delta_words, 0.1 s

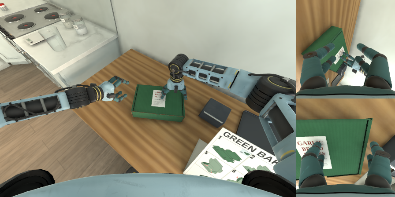R 148 551 394, 9 100 -1, 99 -9 -12, 112, tips 19 -65 131, 19 66 131, -19 66 131, -19 -66 131. L -125 461 373, 56 53 63, 22 -83 50, 52, tips 19 34 131, 19 -34 131, -19 -34 131, -19 34 131. Base. Head 0 56. Camera 642, 0 83 56, 100 0 0

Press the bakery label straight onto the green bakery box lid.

R right 4 down 8 near 1 tipaway 0t500501501i500500500m500500500r500501499 L left 3 up 1 away 1 tipaway 0 open 1t500500500i500500500m500500500r500500500 B500500500
